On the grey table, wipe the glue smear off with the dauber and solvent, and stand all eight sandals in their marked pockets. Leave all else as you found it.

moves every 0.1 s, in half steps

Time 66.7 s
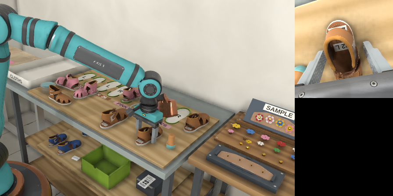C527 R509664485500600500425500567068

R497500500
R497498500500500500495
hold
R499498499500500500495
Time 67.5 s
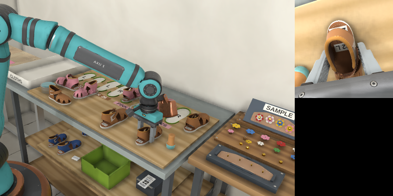C527 R509664485499600500425500567048

hold
R497494500500500500495
R499478499
R499454501500500500495
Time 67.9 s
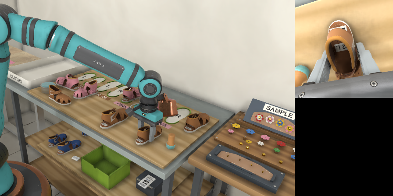C527 R509663485499600500425500567045

R495416506
R489388515500500497495
R472380539500500500500
R455392570500500500505
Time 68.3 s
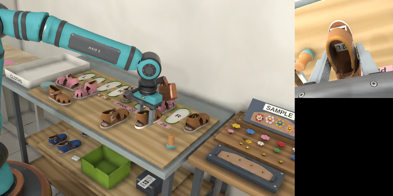C527 R507647488500600500425500567044

R437428600
R427460618
R419486626
R417494631
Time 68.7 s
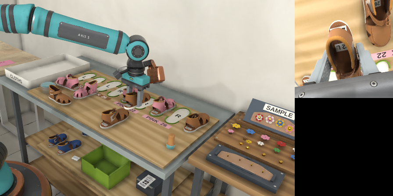C527 R494637510500600499425501567043

R417498631501498501500
R417498631
R417498631
R417498631
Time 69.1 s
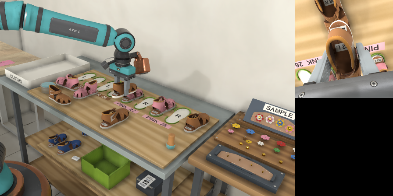C527 R480637533500600499425500566043

R417498631
R417498631
R416498632503498500500
R417498631
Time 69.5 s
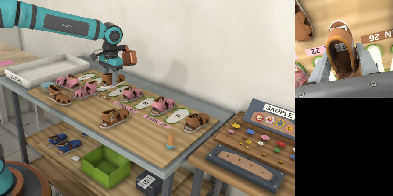C527 R467637554500600499425500566043

R417500631
R417500631
R419500632501498501500
R419498632
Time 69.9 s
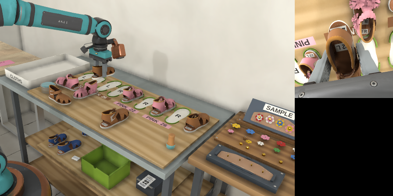C527 R451637580500600500424501565043

R419498632
R417498631
R417500631
R417500631
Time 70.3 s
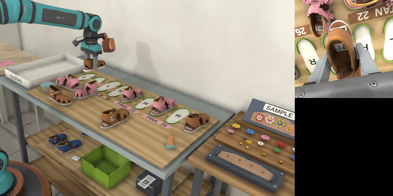C527 R437637603500600500424500565043

R419498632
R420502631501498501500
R426516622
R436540604
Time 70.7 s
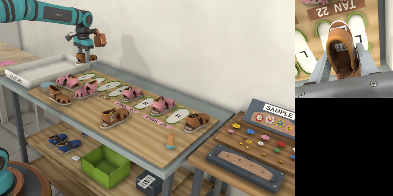C527 R425638623500600499423500564043

R459576568
R480602531
R496602507
R501576499
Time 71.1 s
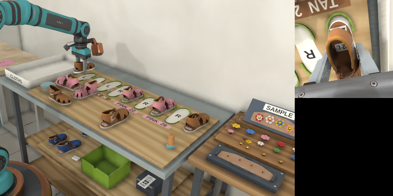C527 R419655632500600500423500564043

R500542497
hold
hold
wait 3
R501498499
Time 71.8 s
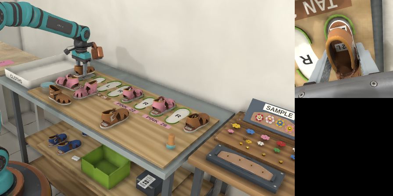C527 R419659632500600500423500564043

R503498497
hold
hold
R500496497
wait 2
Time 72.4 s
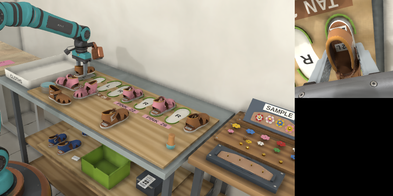C527 R420659632500600500423500564043

R500506497
R501514496500498500500
R501522496
R500522497
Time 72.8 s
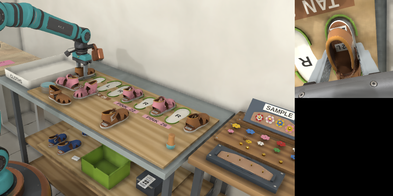C527 R420662632500600500423500563043

R500516497
hold
R500500497
R499498499501500499514
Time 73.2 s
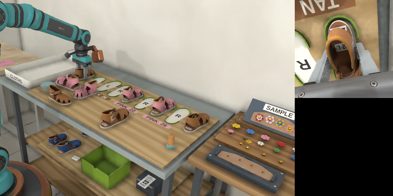C527 R420664632500600500423500563043

hold
hold
hold
R500494497
R500478497
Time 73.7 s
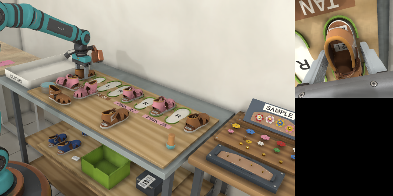C527 R420664632500600500423500563057

R500456497500502500500
R497422489500506500500
R492400476500514500509
R479396446500536500500
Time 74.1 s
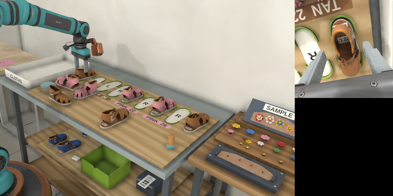C527 R419650630500600500426500567066

R467408415500558500500
R454440384500576500500
R448468370500586500500
R445490362499592501500
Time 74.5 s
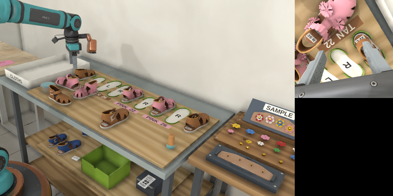C527 R411640610500600501465500594066

R445496362499594501500
R443498361499594501500
R445498362500594500500
R447500369500590500500
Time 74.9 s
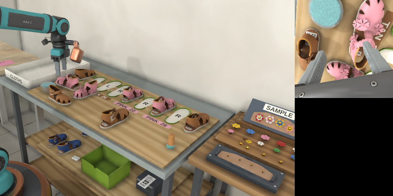C527 R401640585500600501523499597066

R450500380499582499500
R461500404497564500500
R472500430499546501500
R484500461499526501500
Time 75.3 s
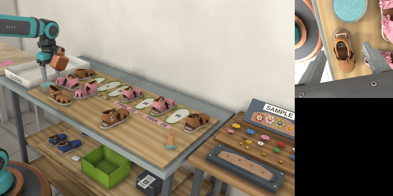C527 R395640570500600501556499583066

hold
hold
hold
hold
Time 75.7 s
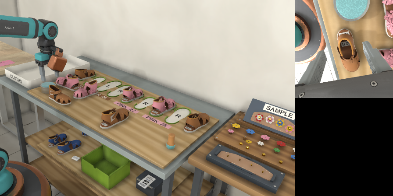C527 R394640568500600500560500580066

hold
R507512493
R516528485
R529554478500502500500
R536570473
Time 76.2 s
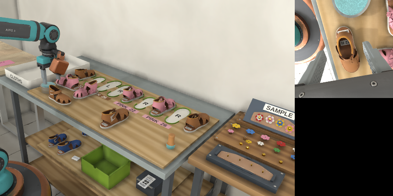C527 R397645566500600500560500580066

R532580475
R523580481
R512570490
R505556494
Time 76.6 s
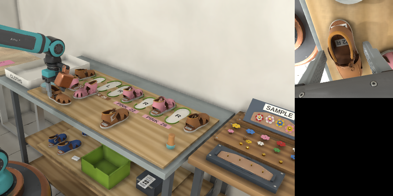C527 R402659563499600500560500580066

R500532497
R499514499501500499495
hold
R499498499500500500495
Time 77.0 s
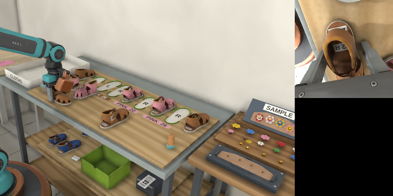C527 R402664563500600500560500580061

hold
R499498499500500500495
hold
R499498499500500500495
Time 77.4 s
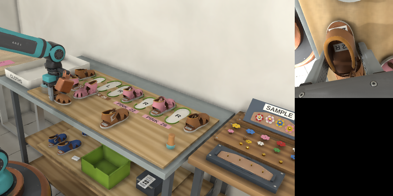C527 R402664563500600500560500580051

hold
R499494499500500500495
R499480499
R500458500500500500495
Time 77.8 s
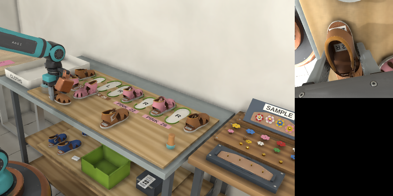C527 R402664563500600500560500580046

R503428506500496500500
R512406517500486500495
R527400541500466500500
R542410569500444500505
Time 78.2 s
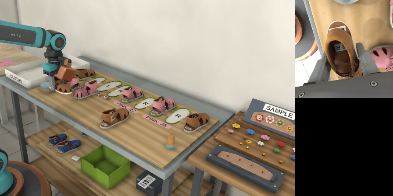C527 R403651564500600500556500583044

R559438595500424500500
R568466609500414500505
R574488617500408500500
R573496619501406499500
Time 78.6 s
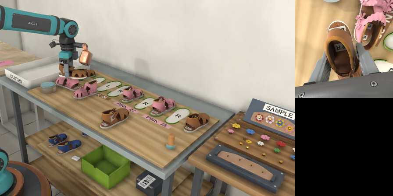C527 R415641584499600499506501600043

R573500619501404499500
R573502619503406500500
R573514616503408500500
R568532609503414500500
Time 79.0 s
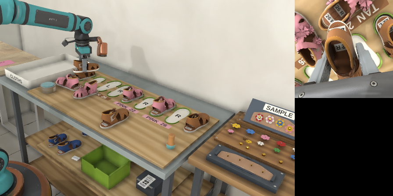C527 R429641605500600499450500587043

R553562584501432499500
R535582557501454499500
R517580529501476499500
R506564511
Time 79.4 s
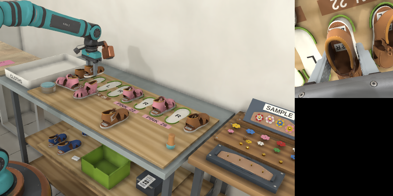C527 R436652617500600499425500566043

R501536501
R500516497
hold
hold
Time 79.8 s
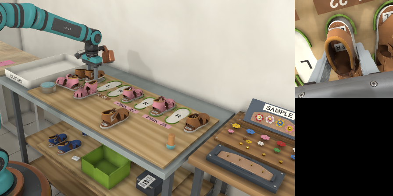C527 R436659618500600500423500564043

R499506499500498500500
R499516499500496500500
R500522500
R500522500
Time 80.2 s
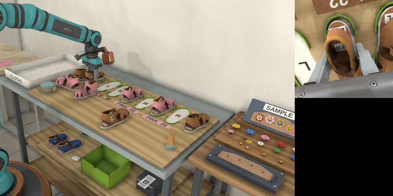C527 R436661618500600500422500563043

R499516499
R499510499
hold
R499500499500500500514
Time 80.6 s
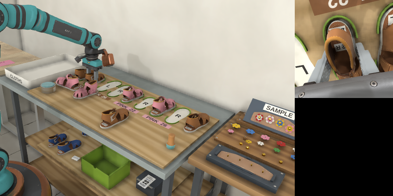C527 R436664618500600500422500563043

hold
hold
hold
R500494497
R500480497
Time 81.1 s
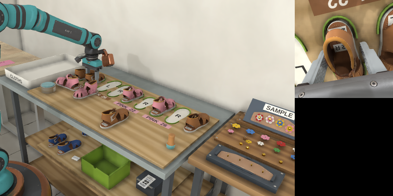C527 R436664618500600500422500563057

R500458497501498501500
R495430493501490501500
R491408486500476500523
R480404471500450500500
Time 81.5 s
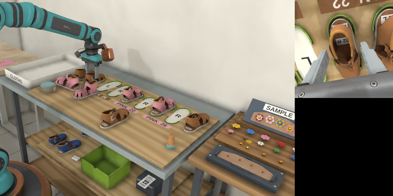C527 R436654617500600500419500558059

R471416457500426500500
R465440449500410500500
R465460446500404500500
R465478446500404500500
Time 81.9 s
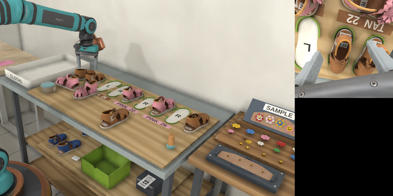C527 R431642610500600500402500519080

R465486446500404500500
R464492448500404500500
R464496448500404500500
R467498450500410500500
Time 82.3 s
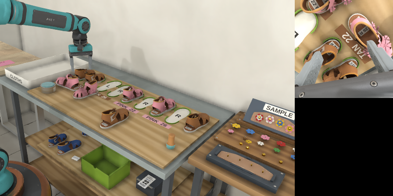C527 R424640600500600500411501454080

R470498453499420501500
R476498464499436501500
R482500472499454501500
R489498485500474500500
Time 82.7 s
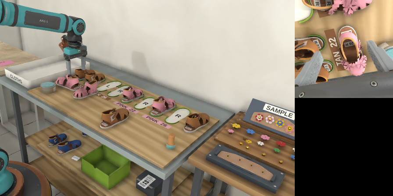C527 R420641593500600500439500421080

hold
hold
hold
R490512505
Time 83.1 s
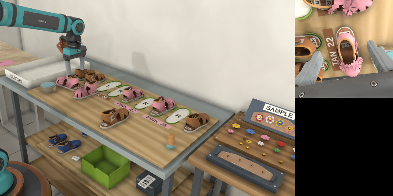C527 R419640592500600500443500418080

R481530512500502500500
R467554521500504500500
R460570526500506500500
R463580523500506500500
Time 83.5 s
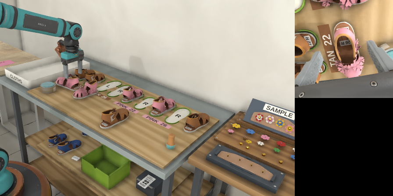C527 R416647595500600500442500419080

R472580518
R485570508
R493556502
R499532499
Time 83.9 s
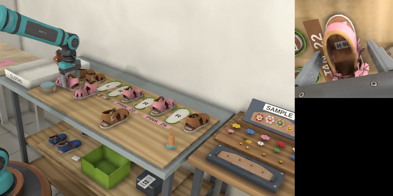C527 R411662598500600499440500420080

R499514499503502500495
hold
R499496499500500500495
hold
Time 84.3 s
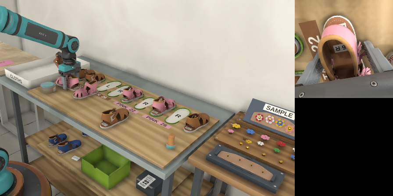C527 R411664598500600500439500421070

R500496500500500500495
hold
R500498497500500500495
hold
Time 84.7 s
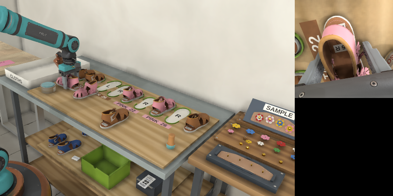C527 R411664598500600500439500420065

R499498499500500500495
R499498499
R499494499500500500495
R500478497
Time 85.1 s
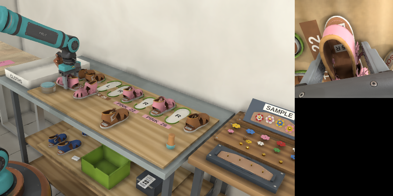C527 R411664598500600500439500420061

R501456499500500500495
R508424494500504500505
R522400488500508500505
R554396471500518500500
